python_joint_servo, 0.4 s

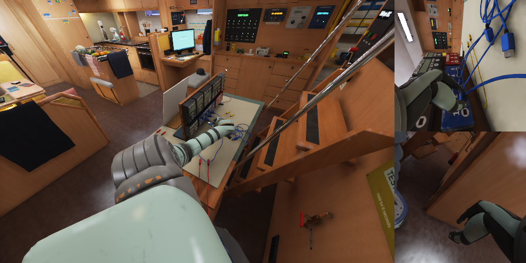R joints -27 31 -25 74 12 1 12, 132 -339 610, 0 0 -100, 99 17 0, 13, tips 13 22 105, 13 57 105, 6 37 62. L joints 19 36 4 70 -3 -86 55, 440 635 918, -33 62 -72, -74 -63 -21, 3, tips 4 -27 103, 14 -48 105, 5 -38 53. Torso joints 352. Base. Head 62 42. Camera 46 75 1489, 33 66 -68, 88 -47 -3
right.servo_j([-0.475, 0.541, -0.429, 1.287, 0.210, 0.016, 0.206])
right.gripper.move(0.013)
right.move_thumb(0.013, 0.022, 0.105)
right.move_index(0.013, 0.057, 0.105)
right.move_middle(0.006, 0.037, 0.062)
left.servo_j([0.324, 0.622, 0.071, 1.227, -0.055, -1.493, 0.962])
left.gripper.move(0.003)
left.move_thumb(0.004, -0.027, 0.103)
left.move_index(0.014, -0.048, 0.105)
left.move_middle(0.005, -0.038, 0.053)
torso.move(0.352)
base.move(0.000, 0.000, 0.000)
head.move(1.084, 0.731)

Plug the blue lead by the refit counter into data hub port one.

right.move_thumb(0.013, 0.021, 0.105)
right.move_index(0.013, 0.057, 0.106)
left.servo_j([0.307, 0.612, 0.068, 1.135, -0.253, -1.447, 1.210])
left.gripper.move(0.000)
left.move_thumb(0.011, -0.035, 0.101)
left.move_index(0.015, -0.040, 0.102)
